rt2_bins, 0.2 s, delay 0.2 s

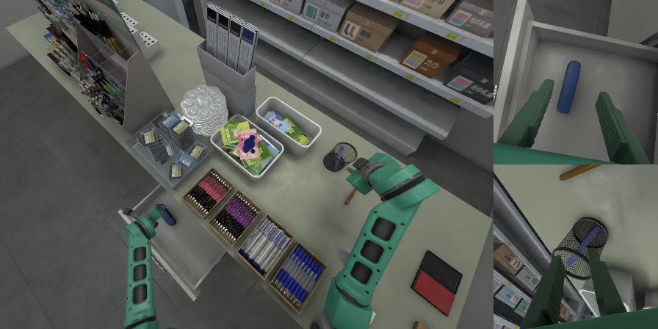R 568 -261 512, 56 -2 -83, -73 46 -51, 30. L 210 475 202, 23 44 -87, 89 -47 0, 56. Base. Camera 254 17 1057, 36 11 -93, 30 -95 0

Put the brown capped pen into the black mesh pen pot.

0 119 123 122 99 134 162 181 128 128 128 128 128 128 118 128 128 128
